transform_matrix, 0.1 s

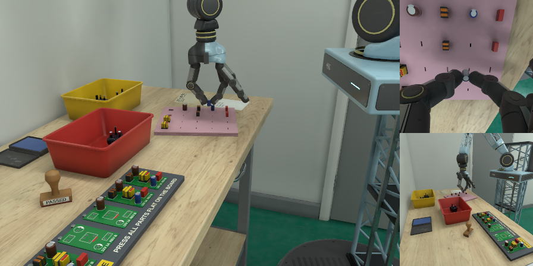R 506 -144 87, -6 -1 -100, -100 3 6, 8, tips 0 -17 176, 30 101 174, 0 13 178, -30 111 168. Camera 508 962 431, 2 -92 -39, -100 -2 0
matrix: -0.030 -0.998 -0.055 0.506 -1.000 0.030 -0.005 -0.144 0.007 0.055 -0.998 0.087; gripper: 0.008; thumb: 0.000 -0.017 0.176; index: 0.030 0.101 0.174; middle: 0.000 0.013 0.178; ring: -0.030 0.111 0.168

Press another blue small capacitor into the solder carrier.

matrix: -0.058 -0.997 -0.055 0.519 -0.998 0.058 0.001 -0.097 0.002 0.055 -0.999 0.091; gripper: 0.000; thumb: 0.000 -0.011 0.174; index: 0.030 0.101 0.173; middle: 0.000 0.004 0.175
